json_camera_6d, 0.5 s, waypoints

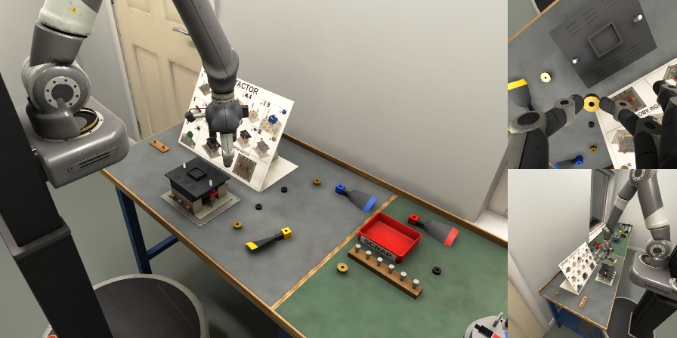R -78 -40 1160, 1 80 60, -17 -60 79, 21, tips 0 -24 175, 30 95 176, 0 20 177, -30 94 176. Base. Camera 831, -1 -80 -60
{"arm": {"position": [-0.078, -0.040, 1.160], "rotation": [-0.986, 0.106, -0.127, -0.165, -0.596, 0.786], "gripper": 0.021, "thumb": [0.000, -0.024, 0.175], "index": [0.030, 0.095, 0.176], "middle": [0.000, 0.020, 0.177], "ring": [-0.030, 0.094, 0.176]}, "base": [0.000, 0.000, 0.000]}

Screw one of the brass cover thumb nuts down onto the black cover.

{"arm": {"position": [-0.078, -0.035, 1.164], "rotation": [-0.986, 0.110, -0.122, -0.164, -0.595, 0.787], "gripper": 0.006, "thumb": [0.000, -0.014, 0.171], "index": [0.030, 0.095, 0.176], "middle": [0.000, 0.004, 0.171], "ring": [-0.030, 0.094, 0.176]}, "base": [0.000, 0.000, 0.000]}
